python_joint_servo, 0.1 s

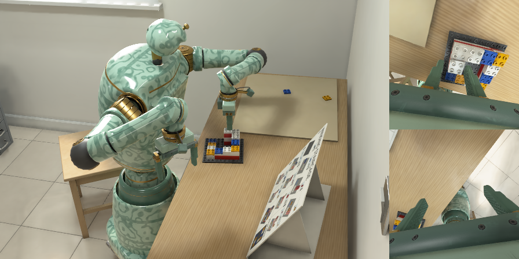R joints 152 79 -108 112 -130 148 -170, 404 -411 234, 1 1 -100, -55 -83 -1, 110. L joints 102 27 -79 126 -130 124 75, 389 74 97, 2 1 -100, 33 -94 0, 40. Torso joints 206. Base. Camera 971 -1417 1144, -37 74 -56, 91 42 -5
right.servo_j([2.647, 1.380, -1.879, 1.961, -2.272, 2.579, -2.976])
right.gripper.move(0.110)
left.servo_j([1.782, 0.471, -1.377, 2.197, -2.275, 2.172, 1.303])
left.gripper.move(0.040)
torso.move(0.206)
base.move(0.000, 0.000, 0.000)

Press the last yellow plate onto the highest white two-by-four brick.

right.servo_j([2.646, 1.379, -1.878, 1.962, -2.272, 2.579, -2.975])
left.servo_j([1.824, 0.582, -1.402, 2.196, -2.272, 2.166, 1.207])
left.gripper.move(0.043)
